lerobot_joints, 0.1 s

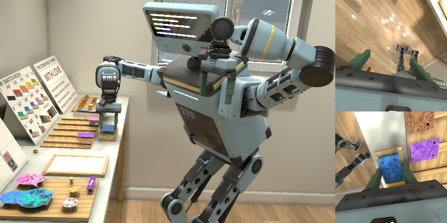R joints 131 60 -100 128 -88 85 9, 412 -250 854, 0 1 -100, 86 -51 -1, 53. L joints 33 122 37 117 -44 103 -137, 327 338 1135, 0 0 -100, 0 -100 0, 110. Torso joints 328. Base. Camera 1059 1113 1378, -56 -78 -28, -82 56 7
{"right_j1.pos": 131.0, "right_j2.pos": 59.6, "right_j3.pos": -99.7, "right_j4.pos": 127.9, "right_j5.pos": -87.6, "right_j6.pos": 85.3, "right_j7.pos": 8.8, "right_grip.pos": 48, "left_j1.pos": 32.9, "left_j2.pos": 121.6, "left_j3.pos": 37.3, "left_j4.pos": 116.9, "left_j5.pos": -43.5, "left_j6.pos": 103.2, "left_j7.pos": -136.5, "left_grip.pos": 100, "t1.pos": 328.4, "forward.pos": 0.0, "left.pos": 0.0, "turn_left.pos": 0.0}

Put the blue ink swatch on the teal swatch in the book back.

{"right_j1.pos": 130.3, "right_j2.pos": 59.6, "right_j3.pos": -100.0, "right_j4.pos": 127.9, "right_j5.pos": -88.5, "right_j6.pos": 84.7, "right_j7.pos": 8.9, "right_grip.pos": 44, "left_j1.pos": 32.9, "left_j2.pos": 121.6, "left_j3.pos": 37.3, "left_j4.pos": 116.9, "left_j5.pos": -43.5, "left_j6.pos": 103.2, "left_j7.pos": -136.6, "left_grip.pos": 100, "t1.pos": 328.4, "forward.pos": 0.0, "left.pos": 0.0, "turn_left.pos": 0.0}
